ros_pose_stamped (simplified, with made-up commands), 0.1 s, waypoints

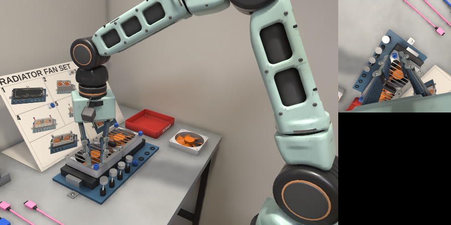R 508 98 106, 0 0 -100, 50 87 0, 25. Base. Camera 54 441 505, 51 -75 -42, -80 -59 9
pose: {position: {x: 0.5080, y: 0.0977, z: 0.1058}, orientation: {x: 0.257, y: 0.966, z: -0.001, w: 0.002}}
gripper: {position: 0.0247}
base: {forward: 0.0000, left: 0.0000, turn_left: 0.000}

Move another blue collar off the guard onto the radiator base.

pose: {position: {x: 0.5089, y: 0.0975, z: 0.0911}, orientation: {x: 0.257, y: 0.967, z: 0.000, w: 0.002}}
base: {forward: -0.0007, left: 0.0004, turn_left: 0.000}
